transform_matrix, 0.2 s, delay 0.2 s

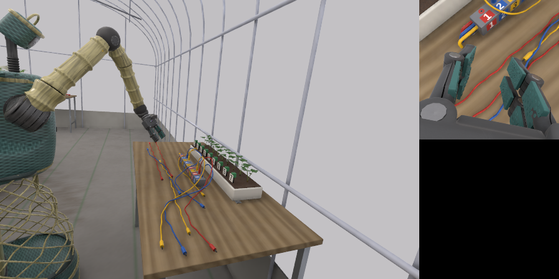R 758 -176 142, 34 -56 -76, -94 -19 -29, 48. Base. Camera -38 -1442 498, 70 68 -23, 71 -69 10
matrix: -0.018 -0.940 0.341 0.758 -0.809 -0.187 -0.558 -0.176 0.588 -0.286 -0.757 0.142; gripper: 0.048
base: 0.000 0.000 0.000

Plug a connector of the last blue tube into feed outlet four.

matrix: -0.127 -0.974 0.187 0.759 -0.925 0.048 -0.376 -0.102 0.358 -0.221 -0.907 0.141; gripper: 0.054
